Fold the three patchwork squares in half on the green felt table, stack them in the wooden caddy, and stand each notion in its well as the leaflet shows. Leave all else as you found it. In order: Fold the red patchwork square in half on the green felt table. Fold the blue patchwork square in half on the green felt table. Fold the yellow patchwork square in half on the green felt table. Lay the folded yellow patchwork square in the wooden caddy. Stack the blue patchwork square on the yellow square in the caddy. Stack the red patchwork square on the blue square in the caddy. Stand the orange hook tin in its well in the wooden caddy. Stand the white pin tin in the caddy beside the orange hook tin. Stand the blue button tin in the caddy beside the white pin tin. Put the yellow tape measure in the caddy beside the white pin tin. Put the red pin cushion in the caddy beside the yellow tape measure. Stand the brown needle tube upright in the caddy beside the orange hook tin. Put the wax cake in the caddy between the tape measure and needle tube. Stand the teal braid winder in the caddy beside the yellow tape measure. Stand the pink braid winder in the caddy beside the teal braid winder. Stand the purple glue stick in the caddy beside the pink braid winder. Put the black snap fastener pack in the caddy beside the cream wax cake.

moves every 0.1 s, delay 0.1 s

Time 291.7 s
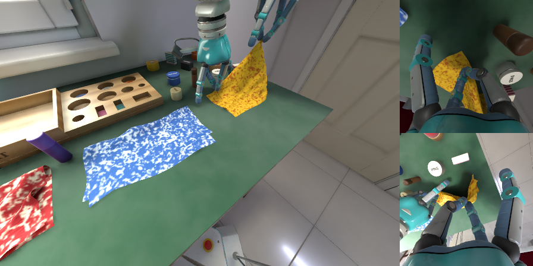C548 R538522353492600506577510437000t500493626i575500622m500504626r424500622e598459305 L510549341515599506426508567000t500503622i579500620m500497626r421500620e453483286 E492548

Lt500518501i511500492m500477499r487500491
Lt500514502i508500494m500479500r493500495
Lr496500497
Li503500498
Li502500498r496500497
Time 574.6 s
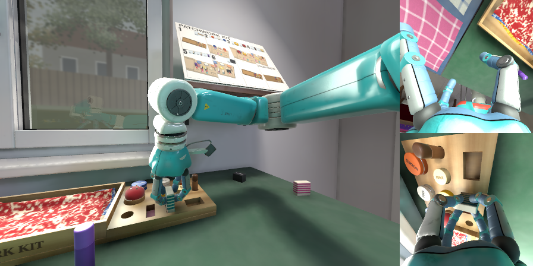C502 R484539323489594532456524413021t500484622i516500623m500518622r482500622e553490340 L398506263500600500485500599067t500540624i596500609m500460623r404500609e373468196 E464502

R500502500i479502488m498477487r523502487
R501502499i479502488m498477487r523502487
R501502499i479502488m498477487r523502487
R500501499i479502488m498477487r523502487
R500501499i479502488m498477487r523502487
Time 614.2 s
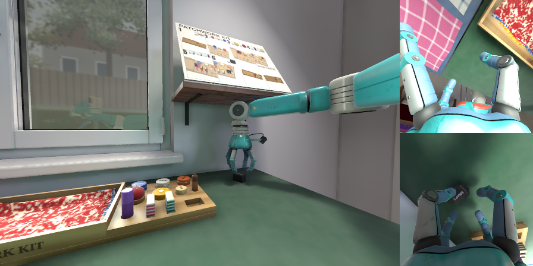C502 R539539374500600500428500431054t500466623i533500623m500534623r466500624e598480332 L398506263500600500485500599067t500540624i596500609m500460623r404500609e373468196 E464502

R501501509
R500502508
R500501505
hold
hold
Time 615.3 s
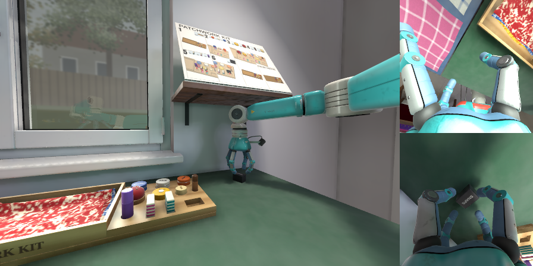C502 R540542378500600500427500432054t500466623i533500623m500534623r466500624e596481333 L398506263500600500485500599067t500540624i596500609m500460623r404500609e373468196 E464502

R501505499
R501505499
R500505499
R500504499
R500503499
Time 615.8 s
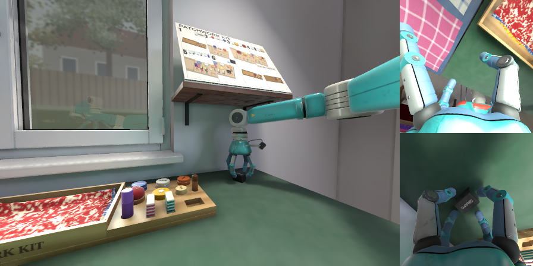C502 R540546378500600500427500432054t500466623i533500623m500534623r466500624e596483333 L398506263500600500485500599067t500540624i596500609m500460623r404500609e373468196 E464502

hold
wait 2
R501499500t500505500i495500500m500495500r506500500
hold
Rt500506500i495500500m500495500r506500500
Rt500506500i495500500m500495500r506500500
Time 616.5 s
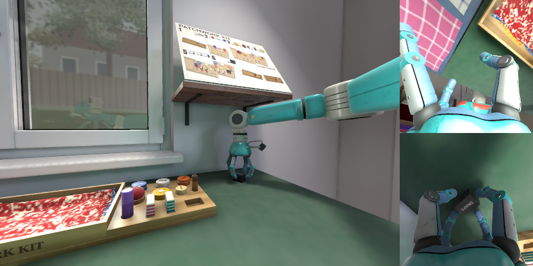C502 R540547378500600500427500432048t500470623i531500623m500531623r470500624e596483333 L398506263500600500485500599067t500540624i596500609m500460623r404500609e373468196 E464502

Rt500506500i495500500m500495500r506500500
Rt500506500i495500500m500495500r506500500
Rt500506500i499500500m500495500r501500499
Rt500505500m500495500r501500499
Rt500505500i500500499m500495500
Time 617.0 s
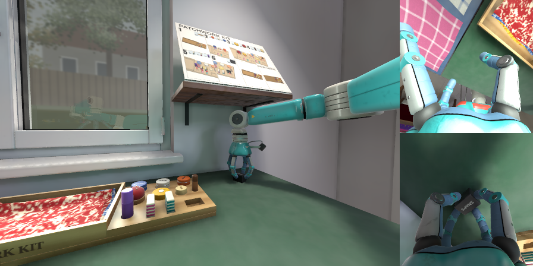C502 R540547378500600500427500432033t500478623i527500624m500525623r474500624e596483333 L398506263500600500485500599067t500540624i596500609m500460623r404500609e373468196 E464502

Rt500505500m500495500
Rt500504498i493500498m500495498r507500498
Rt500511494i482500493m500484492r518500492
Rt500518489i472500487m500474485r528500486
Rt500520488i470500484m500472483r530500483
R500498499t500519489i471500485r529500484
hold
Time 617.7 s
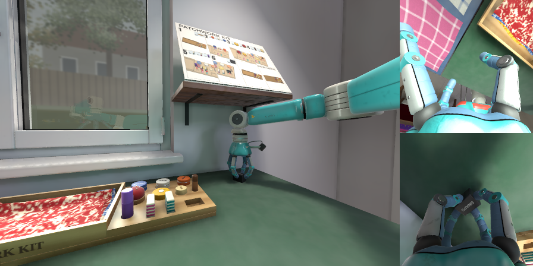C502 R540547378500600500427500432024t500483622i525500623m500520623r476500623e596483333 L398506263500600500485500599067t500540624i596500609m500460623r404500609e373468196 E464502

hold
R500495499
R500491498
R499489498
R499490497500499500500
R498491495500497499500
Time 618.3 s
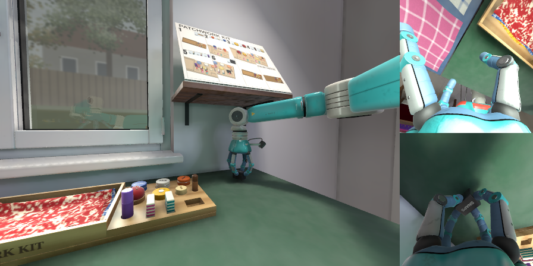C502 R540544377500600500427500432024t500483622i525500623m500520623r476500623e596482333 L398506263500600500485500599067t500540624i596500609m500460623r404500609e373468196 E464502

R497492493500494499500e501493499
R495493490500492500500
R494493487500491500500
R493494485500491500500
R492494484500491500500
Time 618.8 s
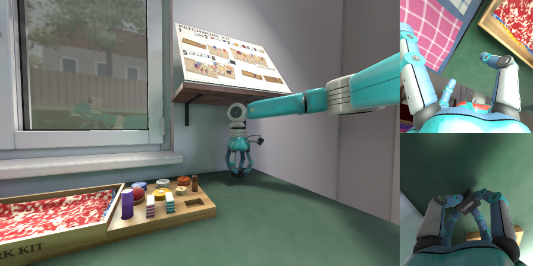C502 R537541372501600500437500422024t500483622i525500623m500520623r476500623e596480332 L398506263500600500485500599067t500540624i596500609m500460623r404500609e373469196 E464502

R491495483500490500500
R491496482500489500500
R491497482500489500500
R492497482500490500500
R492497482499489500500
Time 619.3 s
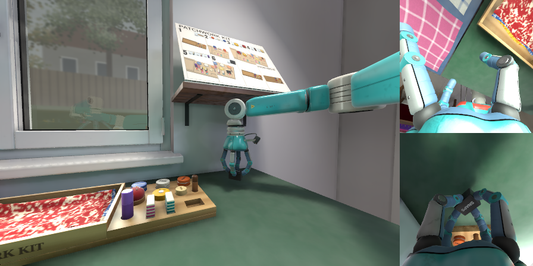C502 R532539363501600500453501412024t500483622i525500623m500520623r476500623e597479332 L398506263500600500485500599067t500540624i596500609m500460623r404500609e373469196 E464502

R492497481499489500500
R492498480500489500500
R492498480500488500500
R491498480500488501500
R490498480500489500500
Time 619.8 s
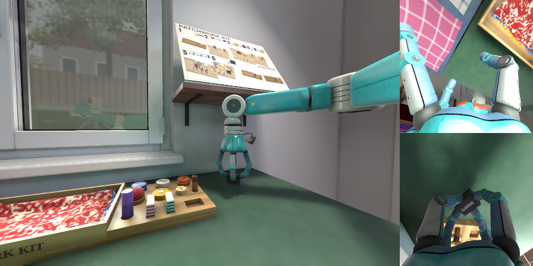C502 R528539352501600500473500404024t500483622i525500623m500520623r476500623e596479332 L398506263500600500485500599067t500540624i596500609m500460623r404500609e373469196 E464502

R490498481500489500500
R489498482500488500500
R488498483500488500500
R486499484499489500500
R485499486499489500500
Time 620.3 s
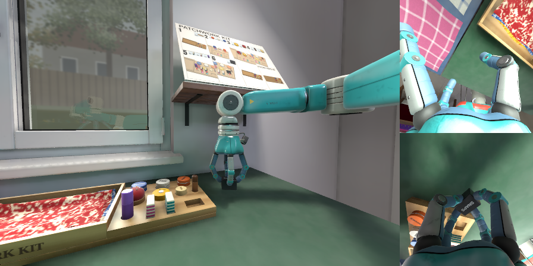C502 R521538343500600500495500400024t500483622i525500623m500520623r476500623e593480334 L398506263500600500485500599067t500540624i596500609m500460623r404500609e373469196 E464502

R485499487500489500500
R485499487500490500500
R485499487500490500500
R485498487500490500500
R485498488500490500500
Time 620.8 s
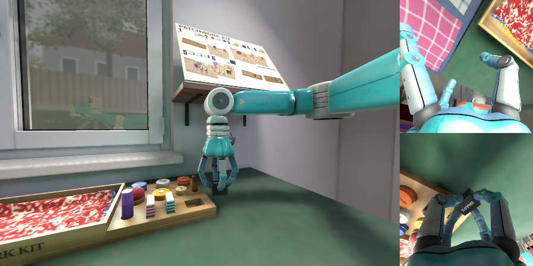C502 R513539336500600500515500401024t500483622i525500623m500520623r476500623e586483337 L398506263500600500485500599067t500540624i596500609m500460623r404500609e373469196 E464502

R486499488500491500500
R487499489500491500500
R488499491500492500500
R489499492500493500500e488499503
R489500494500495500500
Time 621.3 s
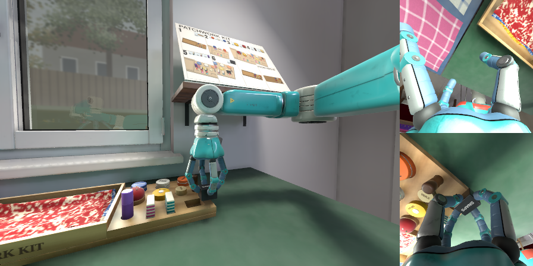C502 R505539330500600500531500405024t500483622i525500623m500520623r476500623e577485339 L398506263500600500485500599067t500540624i596500609m500460623r404500609e373469196 E464502

R489501496
R489502498
R490503499
R491502499
R492501500
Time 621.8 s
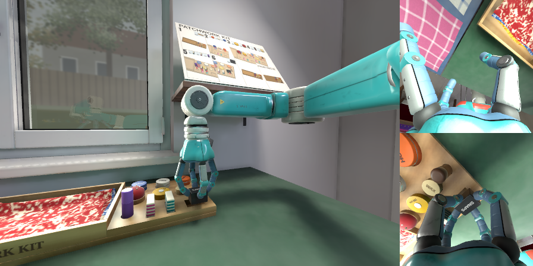C502 R499540329501600500534499406024t500483622i525500623m500520623r476500623e571486340 L398506263500600500485500599067t500540624i596500609m500460623r404500609e373468196 E464502

R496500500
R499500499501500500500
R501499499
hold
hold
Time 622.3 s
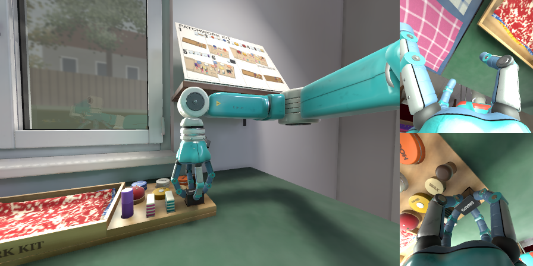C502 R498540329500600500534500406024t500483622i525500623m500520623r476500623e568487341 L398506263500600500485500599067t500540624i596500609m500460623r404500609e373468196 E464502

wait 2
R501500500500501500500
R501502500
R501502499
R500501499
R500501499
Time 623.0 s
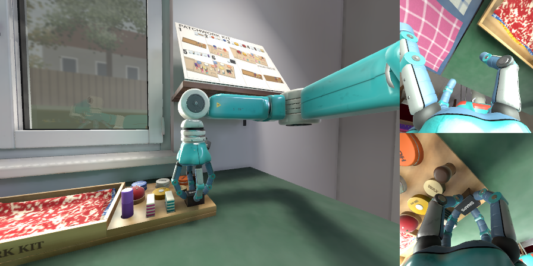C502 R498542329501600500533500406024t500483622i525500623m500520623r476500623e569487340 L398506263500600500485500599067t500540624i596500609m500460623r404500609e373468196 E464502

R500502499
R500502499
R501501500
R501501500
R500501499
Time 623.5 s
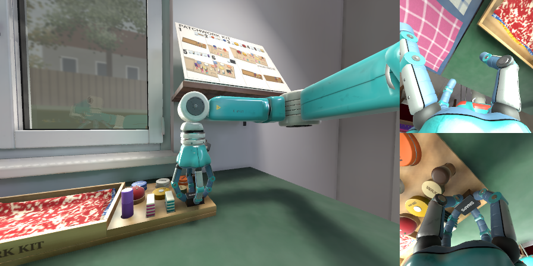C502 R498543329501600500533500406024t500483622i525500623m500520623r476500623e569488340 L398506263500600500485500599067t500540624i596500609m500460623r404500609e373468196 E464502

R500502499i472501485m500472483r528501485
hold
R501501499
R501502499
R500499499i472501485r528501485
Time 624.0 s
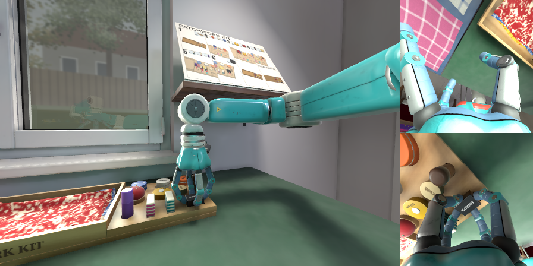C502 R498544329500600500533500406024t500483623i525500623m500520622r476500623e569489340 L398506263500600500485500599067t500540624i596500609m500460623r404500609e373468196 E464502

Ri472501485r528501485
Ri472501485r528501485
Ri472501485r528501485
R501499500i472501485r528501485
Ri472501485r528501485
Rt500515491i475501488m500475486r525501488
Rt500491499i506500500m500505499r494500500
Rt500493498i505500499
Rt500493498r495500499
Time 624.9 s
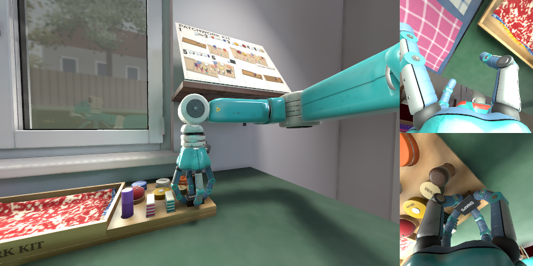C502 R498544329500600500533500406028t500480622i527500623m500522622r474500623e569489340 L398506263500600500485500599067t500540624i596500609m500460623r404500609e373468196 E464502

Rt500493500i506500499m500506499r494500499
Rt500497502i505500501m500506501r498500500
Rm500504501
R500498499i501500501m500501502r501500501
hold
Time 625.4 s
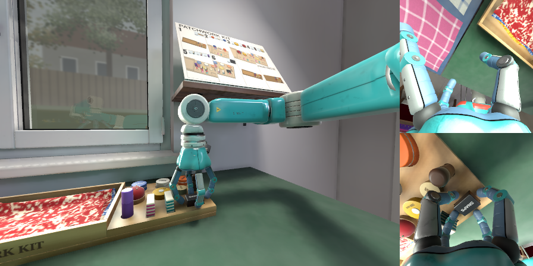C502 R498544329501600500533500406042t500473622i534500623m500529622r469500622e569489340 L398506263500600500485500599067t500540624i596500609m500460623r404500609e373468196 E464502

hold
hold
hold
R501495499
R501491499
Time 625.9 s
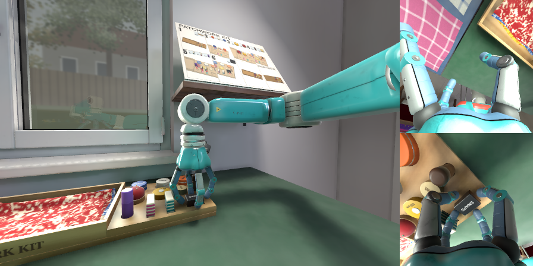C502 R498544329501600500533500406041t500473623i533500623m500528623r470500623e568489340 L398506263500600500485500599067t500540624i596500609m500460623r404500609e373468196 E464502

R500489499
R501488499
R502486499
R503486498
R504487498
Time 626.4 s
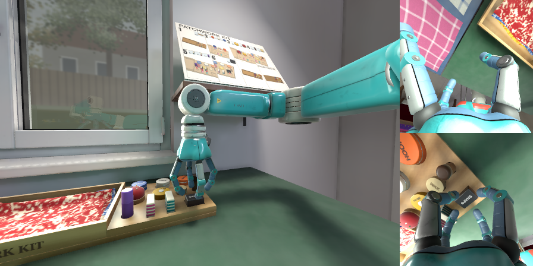C502 R498538329500600500533500406041t500473623i533500623m500528623r470500623e569486341 L398506263500600500485500599067t500540624i596500609m500460623r404500609e373468196 E464502

R505488498
R506489498
R505491498
R503494498
hold
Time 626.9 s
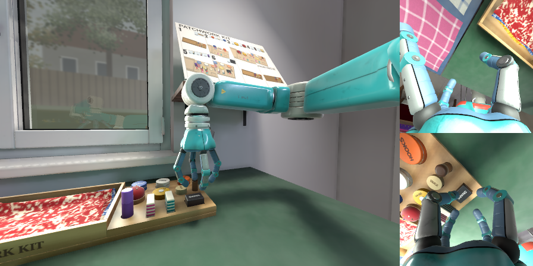C502 R501533328501600500533500406041t500473623i533500623m500528623r470500623e571483340 L398506263500600500485500599067t500540624i596500609m500460623r404500609e373468196 E464502

hold
hold
R503496499500502500500t500489500i505500500m500510500r492500500
R505493498500505500500t500480500i513500500m500518500r484500500
R507491497500506501500t500474500i521500500m500525500r476500500
R509490496500506500500t500476500i522500500m500524500r476500500
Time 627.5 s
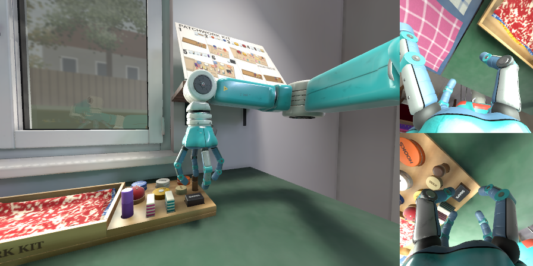C502 R502531328501600500529500404065t500460623i540500623m500539623r461500623e572482340 L398506263500600500485500599067t500540624i596500609m500460623r404500609e373468196 E464502

R510489496500507500500i516500500
R510488496500507500500
R512487496500507500500
R512487496500508500500
R513487496500508500500
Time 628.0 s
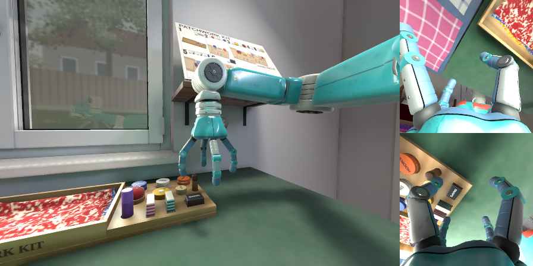C502 R508526326500600500516500401105t500441623i559500623m500559623r441500623e577478339 L398506263500600500485500599067t500540624i596500609m500460623r404500609e373468196 E464502

R514486497500508500500
R514486498499508501500
R514487498499508501500
R515487498500508500500
R516487498500508500500
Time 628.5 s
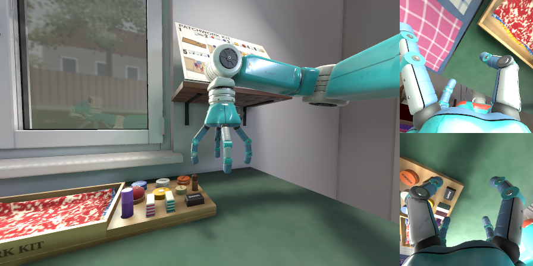C502 R515519325500600500501500400105t500440623i559500623m500559623r441500623e585474337 L398506263500600500485500599067t500540624i596500609m500460623r404500609e373468196 E464502

R516487499500509500500
R515488500500509500500
R515488500500508500500
R515489500500507500500
R514490501500507500500
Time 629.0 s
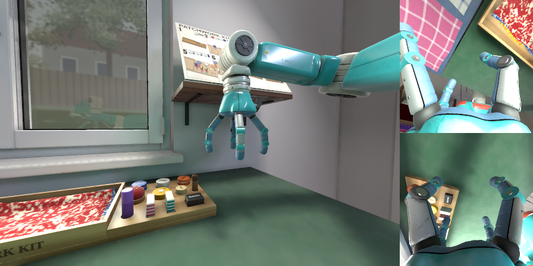C502 R523513325500600500485500401105t500440623i559500623m500559623r441500623e594469332 L398506263500600500485500599067t500540624i596500609m500460623r404500609e373468196 E464502

R514491501500507500500
R513491501500507500500
R511492501500507500500
R510493501499506500500
R508494501500505500500
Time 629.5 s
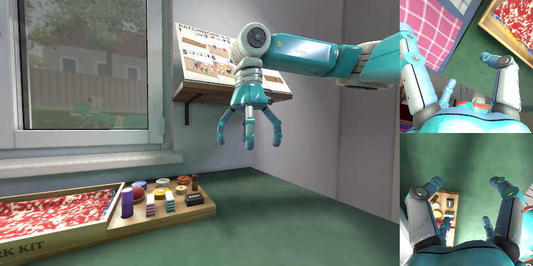C502 R530509326500600500472500404105t500440623i559500623m500559623r441500623e601465328 L398506263500600500485500599067t500540624i596500609m500460623r404500609e373468196 E464502

R505496500500503500500
hold
hold
hold
hold
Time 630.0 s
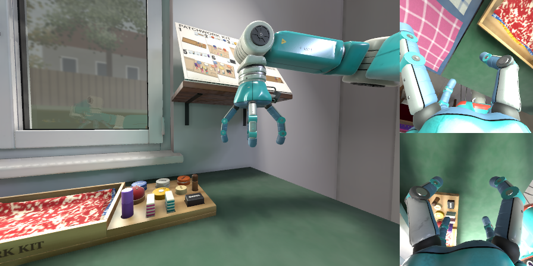C502 R532508326500600500468500405105t500440623i559500623m500559623r441500623e603464326 L398506263500600500485500599067t500540624i596500609m500460623r404500609e373468196 E464502

hold
hold
hold
hold
hold
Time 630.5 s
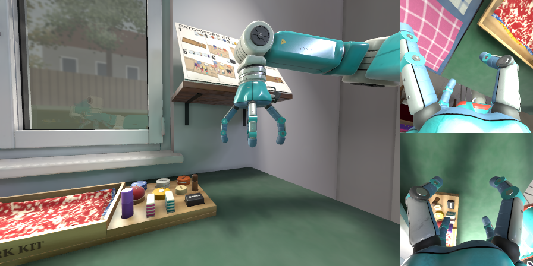C502 R531508326500600500468500405105t500440623i559500623m500559623r441500623e603464326 L398506263500600500485500599067t500540624i596500609m500460623r404500609e373468196 E464502

done
